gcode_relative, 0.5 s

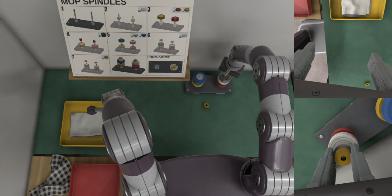R 533 -220 121, -1 0 -100, 54 84 -1, 28. L 307 266 309, -1 0 -100, 96 -27 -1, 93. Base. Camera 54 184 1287, 32 -2 -95, -8 -100 -1

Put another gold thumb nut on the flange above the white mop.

T1 G91 G1 X1.7 Y1.1 Z0.0 A0.1 B-0.5 C-20.0 S0.3
